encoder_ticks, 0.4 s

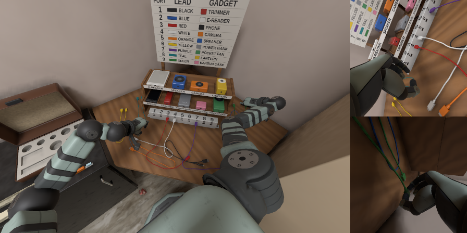R joints 45 38 -82 64 12 94 54, 307 -751 844, 24 -52 -82, 90 44 -1, 3, tips 14 29 90, 15 53 91, 5 37 57, -9 35 51. L joints 66 12 118 96 66 33 -98, 484 -100 901, 18 -4 -98, -42 90 -12, 11, tips 14 -22 91, 14 -56 92, 6 -36 62, -9 -34 55. Torso joints 710. Base. Head -35 52. Camera 116 -46 1436, 51 -35 -78, -57 -82 0
2560,2484,1116,2779,2184,3118,2657,3,14,29,90,15,53,91,5,37,57,-9,35,51,2802,2188,3385,3140,2798,2428,929,11,14,-22,91,14,-56,92,6,-36,62,-9,-34,55,710,0,0,2048,1654,2634

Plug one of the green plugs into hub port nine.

2540,2428,1181,2907,2175,3117,2656,1,14,31,90,15,51,90,5,37,58,-9,35,51,2802,2187,3385,3139,2798,2428,929,12,14,-22,91,14,-56,92,6,-37,61,-9,-34,55,710,0,0,2048,1654,2634
